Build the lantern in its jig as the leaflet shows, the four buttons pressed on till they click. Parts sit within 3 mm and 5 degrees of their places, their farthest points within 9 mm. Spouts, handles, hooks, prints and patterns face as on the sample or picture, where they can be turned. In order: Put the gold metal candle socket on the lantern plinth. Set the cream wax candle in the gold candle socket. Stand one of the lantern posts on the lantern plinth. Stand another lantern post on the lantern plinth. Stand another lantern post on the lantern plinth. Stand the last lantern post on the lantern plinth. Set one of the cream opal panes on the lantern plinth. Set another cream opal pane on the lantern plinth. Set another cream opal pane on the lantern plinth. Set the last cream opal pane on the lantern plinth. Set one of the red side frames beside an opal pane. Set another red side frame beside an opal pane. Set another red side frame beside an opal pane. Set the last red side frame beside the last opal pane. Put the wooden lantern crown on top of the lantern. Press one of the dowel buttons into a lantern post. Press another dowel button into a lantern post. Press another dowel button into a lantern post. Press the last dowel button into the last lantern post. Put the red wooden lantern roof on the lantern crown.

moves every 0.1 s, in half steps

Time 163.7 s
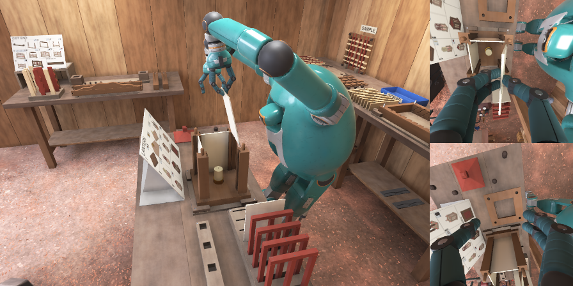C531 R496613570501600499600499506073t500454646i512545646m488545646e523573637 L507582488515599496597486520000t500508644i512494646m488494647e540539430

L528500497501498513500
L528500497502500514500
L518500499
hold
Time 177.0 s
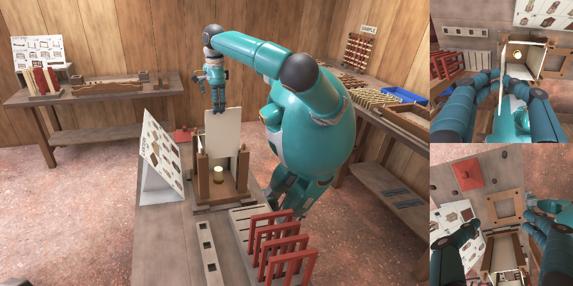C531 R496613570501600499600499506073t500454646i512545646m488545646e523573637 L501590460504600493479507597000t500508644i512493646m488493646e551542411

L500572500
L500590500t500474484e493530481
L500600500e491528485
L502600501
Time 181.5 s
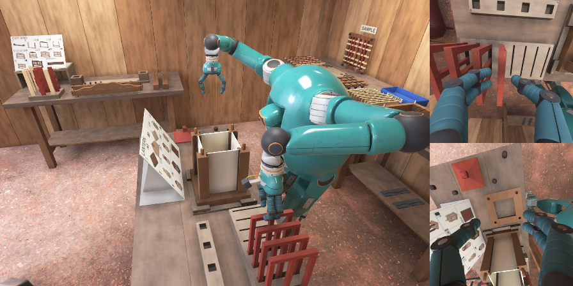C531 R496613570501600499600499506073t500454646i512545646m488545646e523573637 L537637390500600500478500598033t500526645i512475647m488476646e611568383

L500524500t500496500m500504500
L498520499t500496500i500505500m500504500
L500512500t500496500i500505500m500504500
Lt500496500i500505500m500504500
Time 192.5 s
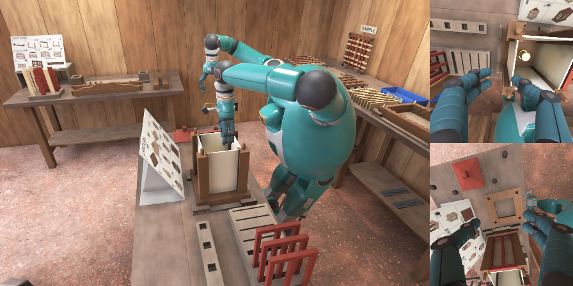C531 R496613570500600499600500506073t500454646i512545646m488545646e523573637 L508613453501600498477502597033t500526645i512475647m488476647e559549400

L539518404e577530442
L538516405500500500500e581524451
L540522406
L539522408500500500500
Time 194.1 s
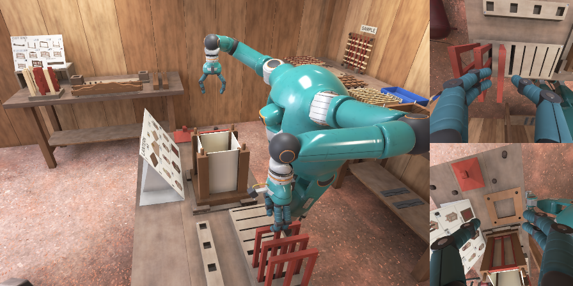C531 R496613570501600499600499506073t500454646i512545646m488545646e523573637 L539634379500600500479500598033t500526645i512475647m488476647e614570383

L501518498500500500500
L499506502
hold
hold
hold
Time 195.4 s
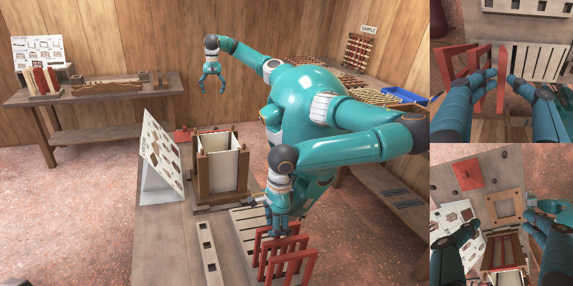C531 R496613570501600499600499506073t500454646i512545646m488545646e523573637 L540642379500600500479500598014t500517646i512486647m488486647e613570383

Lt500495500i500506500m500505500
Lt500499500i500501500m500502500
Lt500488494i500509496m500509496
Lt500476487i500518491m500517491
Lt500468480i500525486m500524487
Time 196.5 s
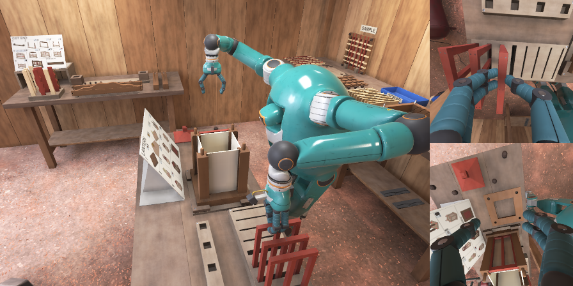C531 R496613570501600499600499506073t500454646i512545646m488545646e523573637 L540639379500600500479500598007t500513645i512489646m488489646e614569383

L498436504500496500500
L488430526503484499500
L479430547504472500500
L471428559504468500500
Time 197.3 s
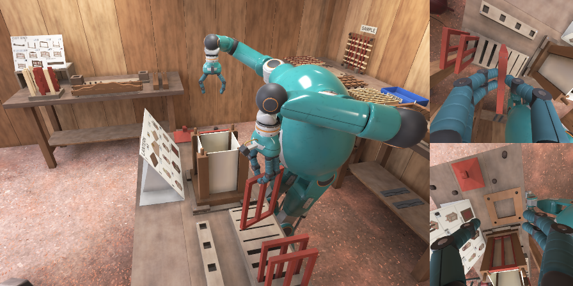C531 R496613570501600499600499506073t500454646i512545646m488545646e523573637 L530608398498600505444495583007t500513645i512489646m488488646e604565383

L465426568504464500500
L463428567505464502500e450464513
L462428569505464502500e449460516
L462428570505462504500
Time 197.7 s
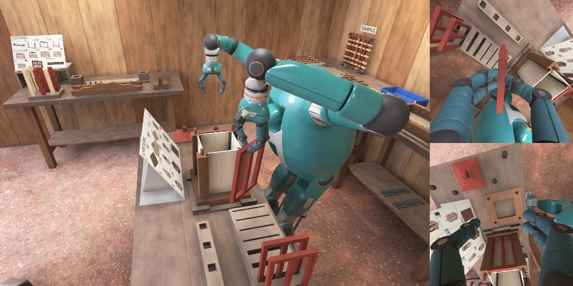C531 R496613570501600499600499506073t500454646i512545646m488545646e523573637 L524594411495600506426492567007t500513645i512489646m488488646e593557385

L460434570505462502500
L459436571505464504500
L458440573503464503500
L460446574503464503500e450454539
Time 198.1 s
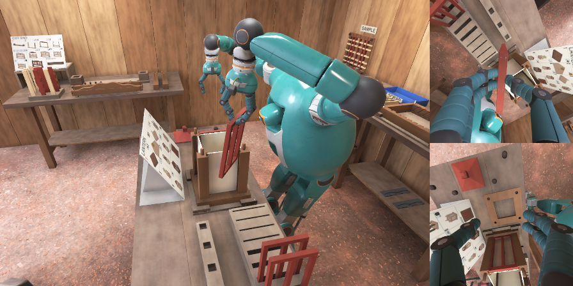C531 R496613570501600499600499506073t500454646i512545646m488545646e523573637 L514578429490599508410488542007t500513645i512489646m488488646e580549391

L459454576503464503500
L458460582504464506500
L455470589504464506500
L455478594502464505500
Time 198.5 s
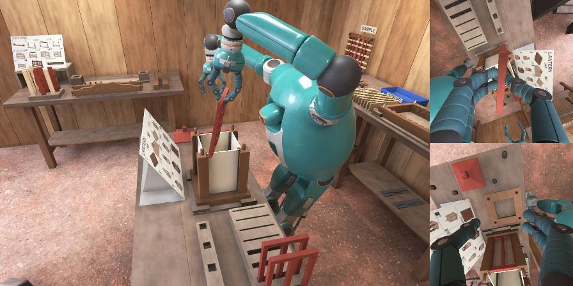C531 R496613570501600499600499506073t500454646i512545646m488545646e523573637 L504570446485599506403484516007t500513645i512489646m488488646e569540401

L456486597502464505500e451460564
L459494596502462505500e456462568
L462502588502464505500
L474524563502470505500
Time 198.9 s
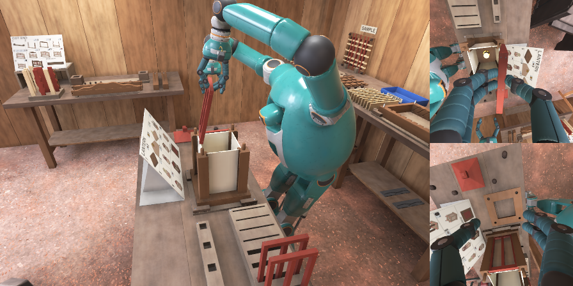C531 R496613570501600499600499506073t500454646i512545646m488545646e523573637 L495568466481598503402481489007t500513645i512489646m488488646e558532415

L487542534500476504500
L495546511501486503500
L499536502
L501520498
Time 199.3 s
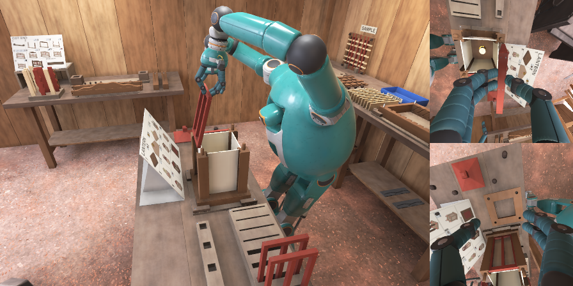C531 R496613570501600499600499506073t500454646i512545646m488545646e523573637 L493577471479598501405479478007t500513645i512489646m488488646e556533417

L500506500
hold
hold
hold
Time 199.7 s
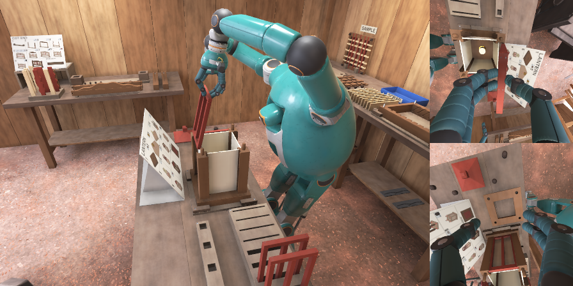C531 R496613570501600499600499506073t500454646i512545646m488545646e523573637 L493578471478598501405479478007t500513645i512489646m488488646e556533416

hold
hold
L503504499
L503510497502498501500
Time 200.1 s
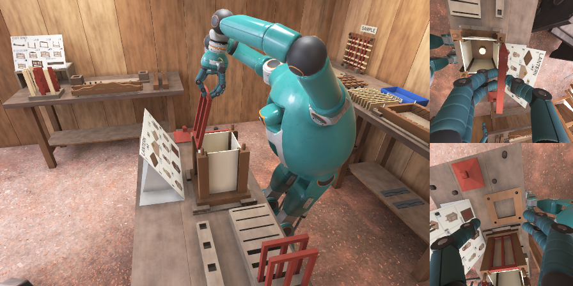C531 R496613570501600499600499506073t500454646i512545646m488545646e523573637 L494578471478598501405479478007t500513645i512489646m488488646e556534416

L503512497
L501510498
L500506500
L500506500
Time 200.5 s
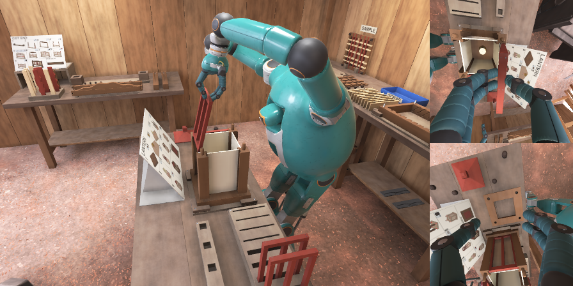C531 R496613570501600499600499506073t500454646i512545646m488545646e523573637 L494580471478598501405479477007t500513645i512489646m488488646e556534415

L503504499
L505502498
L506498496
L503498497
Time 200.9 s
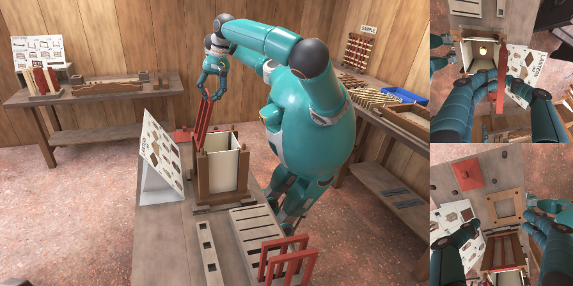C531 R496613570501600499600499506073t500454646i512545646m488545646e523573637 L495581470478598501405479477007t500513645i512489646m488488646e556535414

L494500499500500496500
L481502503500500489500
L472502503499500487500
L471502502498500486500
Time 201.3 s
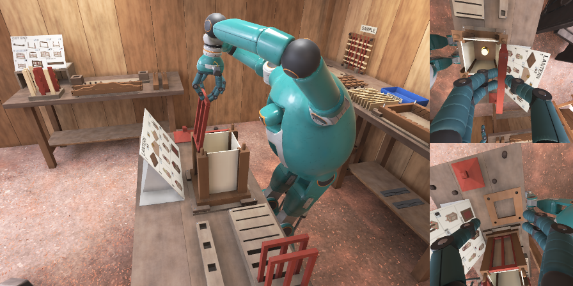C531 R496613570501600499600499506073t500454646i512545646m488545646e523573637 L492581470484599501404485477007t500513645i512489646m488488646e553535417

L482502501
hold
L500498500500498500500
L500498500
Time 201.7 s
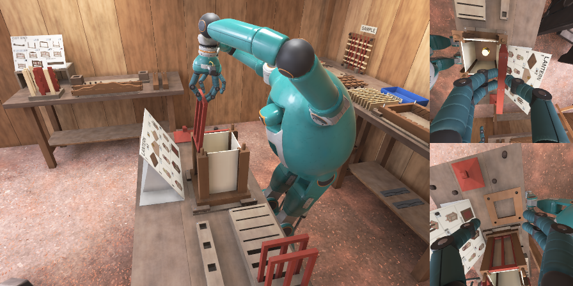C531 R496613570501600499600500506073t500454646i512545646m488545646e523573637 L489581470488599500403489477007t500513645i512489646m488488646e550536420

L500500500
L498502499501500498500
L485504500501500492500
L470510498502500486500e471510524
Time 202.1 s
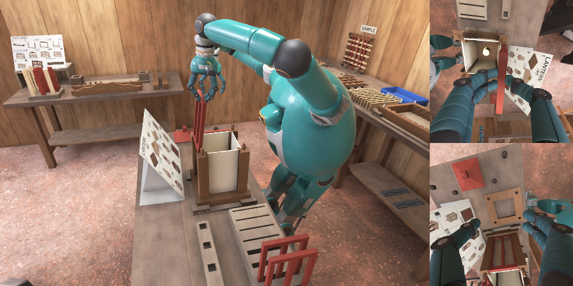C531 R496613570501600499600500506073t500454646i512545646m488545646e523573637 L488582470491600501403491476007t500513645i512489646m488488646e548536421

L464520497503502484500e465514528
L469526497504502486500
L482536496501500492500
L495546498
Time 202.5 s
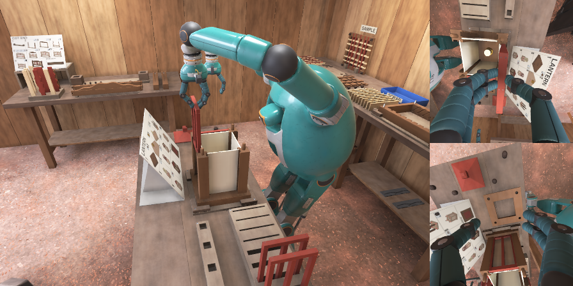C531 R496613570501600499600499506073t500454646i512545646m488545646e523573637 L482589469501600503403502477007t500513645i512489646m488488646e542540425

L502568501
L502588501
L501596498500502500500
L501596498t500472484i500525487m500524488
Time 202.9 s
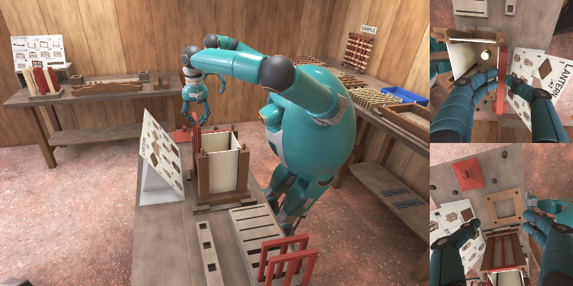C531 R496613570501600499600499506073t500454646i512545646m488545646e523573637 L482605470501600503403502478007t500513645i512489646m488488646e540546421

L500594500e488530488
L502590501e486530492
L502574501e489524495
L500554500
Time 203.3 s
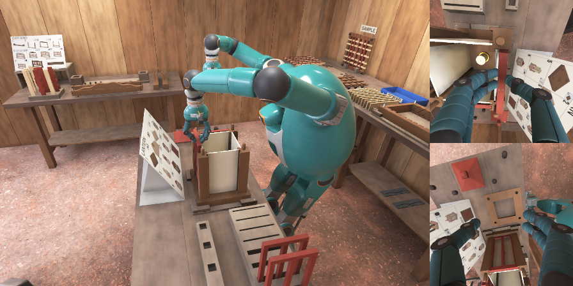C531 R496613570501600499600499506073t500454646i512545646m488545646e523573637 L483624470501600503402502478007t500513645i512489646m488489646e537553419

L500534500
L500526500
L500512500
hold
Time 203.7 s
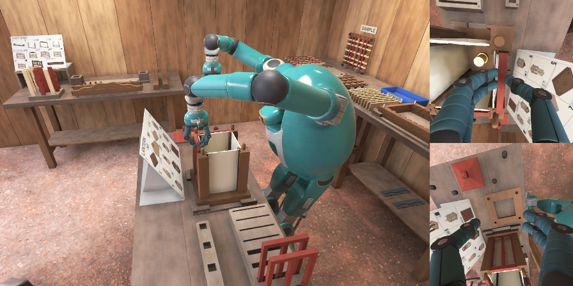C531 R496613570501600499600499506073t500454646i512545646m488545646e523573637 L482629470501600503402502478007t500513645i512489646m488489646e536555419

hold
Lt500485493i500513494m500513494
L500496500t500499500i500501500m500501500
L500482500t500501500i500499500m500499500
L501466498t500502500i500497500m500497500
L504454491500506500500t500503499i500497499m500496499
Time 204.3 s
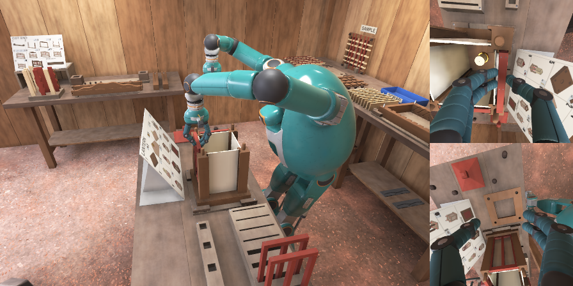C531 R496613570501600499600499506073t500454646i512545646m488545646e523573637 L483626470501600503402502478012t500516645i512487647m488486647e536553419

L510450478500512500500t500508500i500491500m500491500
L525460450500522500500t500509500i500489500m500489500
L540474421500532500500
L549482406500536500500t500504500
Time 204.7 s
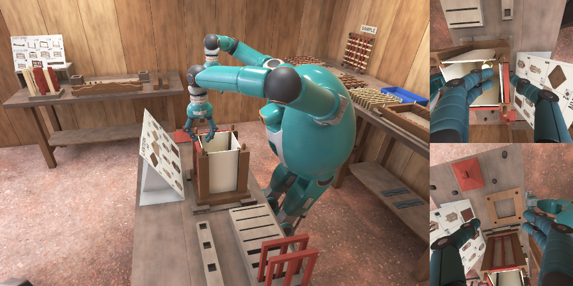C531 R496613570501600499600499506073t500454646i512545646m488545646e523573637 L488617459501600503400501494030t500524645i512477646m488477646e544551410

L550482404500536500500e570502433
L549482406500538500500e575502442
L551484407498538499500
L554488406498538499500
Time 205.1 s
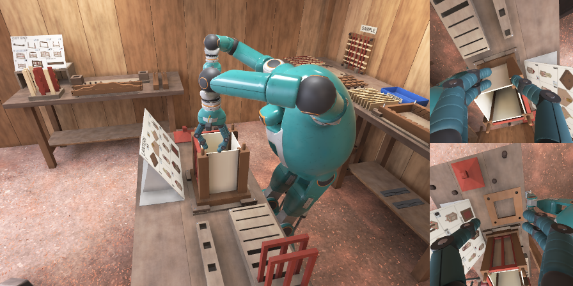C531 R496613570501600499600499506073t500454646i512545646m488545646e523573637 L497614441501600502402500518033t500526645i512475646m488475646e561552397

L555486407500538500500
L559492408498538499500
L560496411498538499500
L560498411500538500500
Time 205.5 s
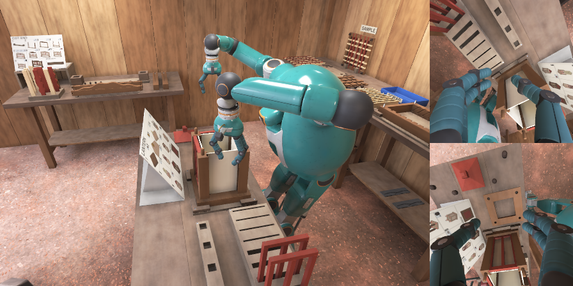C531 R496613570501600499600499506073t500454646i512545646m488545646e523573637 L511612419501600501412500548034t500526645i512475646m488475646e578557387

L560502411500538500500
L559508413500538500500
L557514412497538501500
L554520410498538499500
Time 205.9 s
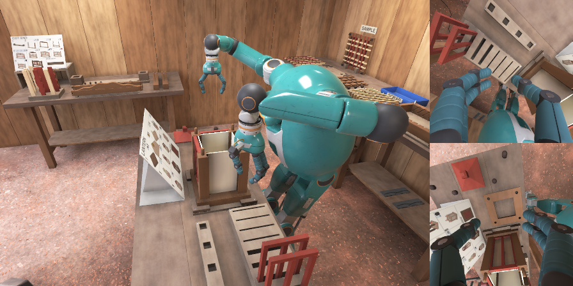C531 R496613570501600499600499506073t500454646i512545646m488545646e523573637 L524613400500600500429500570034t500526645i512475646m488475646e596563383

L552524409500538500500
L549532410500538500500
L549538410499538502500
L545542415499540502500e548520502
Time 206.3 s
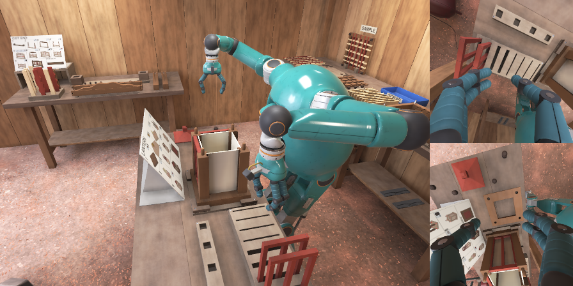C531 R496613570501600499600499506073t500454646i512545646m488545646e523573637 L535620380500600500451500587034t500526645i512475646m488475646e609567383

L542546422500538500500
L530556443498536499500
L517562466498530499500
L507552485499520502500
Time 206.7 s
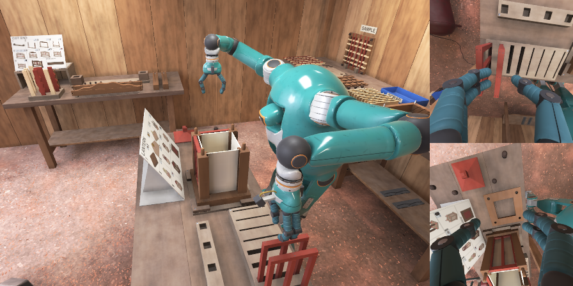C531 R496613570501600499600499506073t500454646i512545646m488545646e523573637 L542632368500600500475500597034t500526645i512475646m488475646e615570383

L502538496
L500520500
hold
hold
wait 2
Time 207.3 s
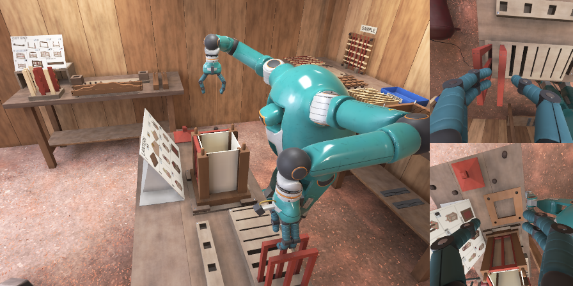C531 R496613570501600499600499506073t500454646i512545646m488545646e523573637 L542637367500600500479500598034t500526645i512475646m488475646e615570383

L502510501t500496500i500504500m500504500
L502522501
L502524501t500496500i500504500
L499520502t500496500i500504500m500504500
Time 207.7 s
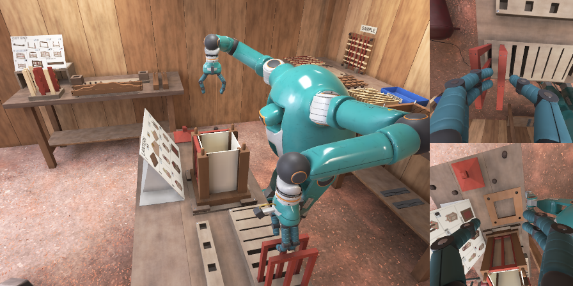C531 R496613570501600499600499506073t500454646i512545646m488545646e523573637 L542640367500600500479500598027t500522645i512479646m488478646e614570383

L500512500t500496500i500504500m500504500
Lt500496500i500504500m500504500
Lt500496500i500504500m500504500
L500500500t500496500i500504500m500504500
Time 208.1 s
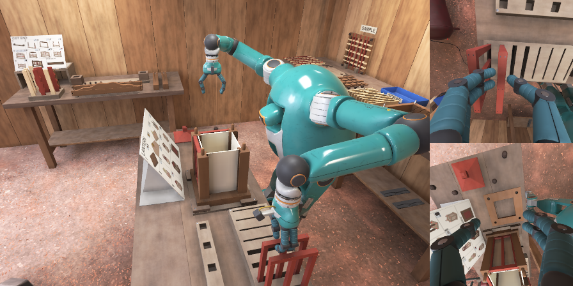C531 R496613570501600499600499506073t500454646i512545646m488545646e523573637 L542642367500600500479500598018t500518645i512483646m488482646e614570383

Lt500496500i500504500m500504500
Lt500496500i500504500m500504500
Lt500496500i500504500m500504500
Lt500501500i500499500m500501500
Lt500489495i500508497m500508497
Lt500478488i500517492m500516492
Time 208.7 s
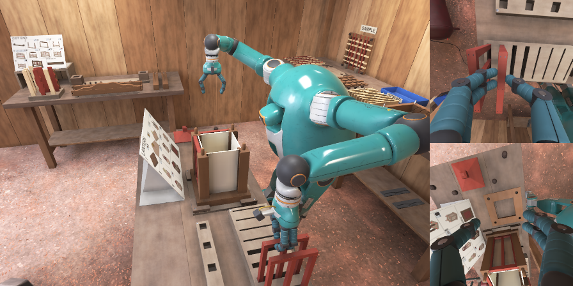C531 R496613570501600499600499506073t500454646i512545646m488545646e523573637 L542642367500600500479500598011t500514645i512486647m488486646e614570383

Lt500469482i500524488m500523489
Lt500471483m500523489
hold
Li500524488
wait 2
L500484500
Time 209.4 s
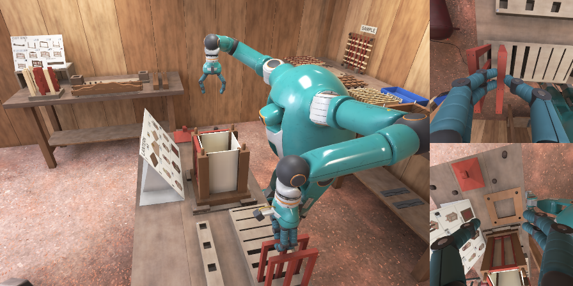C531 R496613570501600499600499506073t500454646i512545646m488545646e523573637 L542642367500600500479500598007t500512644i512487646m488487646e614570383

L500464500
L499446502
L497436507501504498500
L485434533503516499500
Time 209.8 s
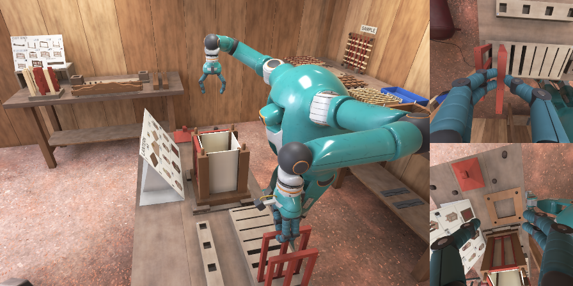C531 R496613570501600499600499506073t500454646i512545646m488545646e523573637 L542632368500600500479500598007t500512644i512487646m488487646e615569383

L472436557504526500500
L465434572504530500500
L463432578503532497500
L464432580505532498500
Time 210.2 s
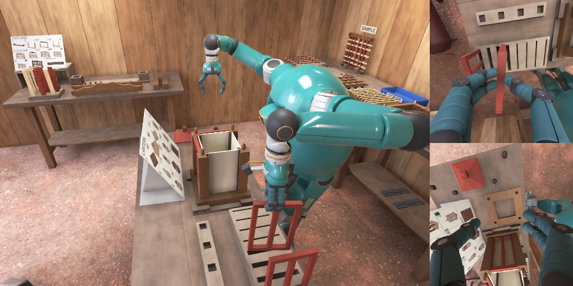C531 R496613570501600499600499506073t500454646i512545646m488545646e523573637 L535617382501600502501498600007t500512644i512487646m488487646e609567383

L464434580505530498500
L464434580505530498500
L466436581505530498500e441470509
L465436583505532498500
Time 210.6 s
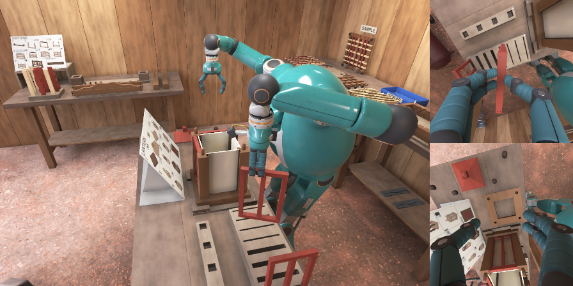C531 R496613570501600499600499506073t500454646i512545646m488545646e523573637 L528603399503600505523494597007t500512644i512487646m488487646e598562383

L467436584503534497500
L467440584504534495500
L466440585504532495500
L467440588503532497500e432460533
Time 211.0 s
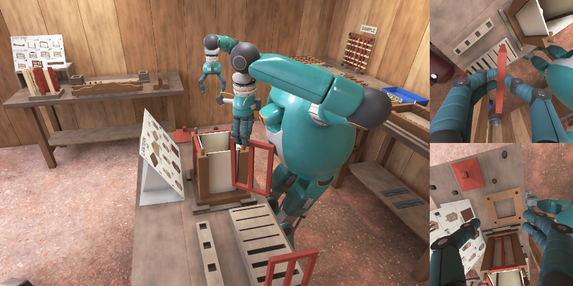C531 R496613570501600499600499506073t500454646i512545646m488545646e523573637 L520590418507600506546491588007t500512644i512487646m488487646e583554388

L469442589503534497500e433454542
L470444590504534495500
L471448592504534495500
L475454594504534495500
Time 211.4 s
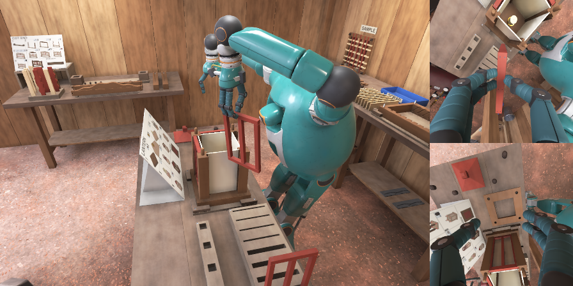C531 R496613570501600499600499506073t500454646i512545646m488545646e523573637 L514578437511599507567488573007t500512644i512487646m488487646e568545398

L481456597503534497500e438468560
L487462602503532497500e444466565
L492468606502532496500e446468570
L495474608502532496500e450472572
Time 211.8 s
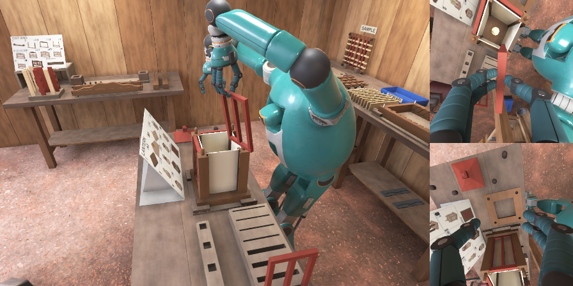C531 R496613570501600499600500506073t500454646i512545646m488545646e523573637 L511569459516599505582484554007t500512644i512487646m488487646e555538411

L500484607502532496500e453480571
L502492606502532495500e455484574
L504498603501532494500
L504524574500528496500
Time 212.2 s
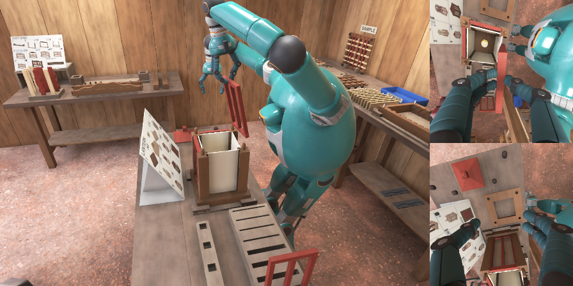C531 R496613570501600499600499506073t500454646i512545646m488545646e523573637 L511567479520598502592481535007t500512644i512487646m488487646e545535428

L503548543501524498500
L501552513501514498500
L499538502
L498520499
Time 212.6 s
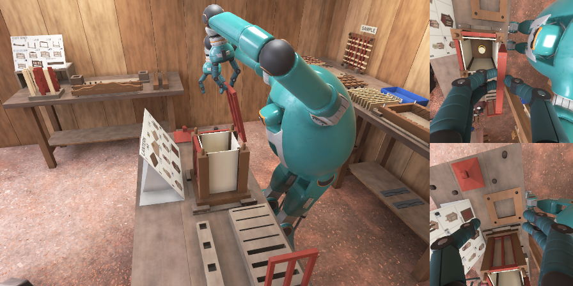C531 R496613570501600499600499506073t500454646i512545646m488545646e523573637 L511576487522598498595479522007t500512644i512487646m488487646e541538429

L500508500
hold
hold
Lt500473484m500524488
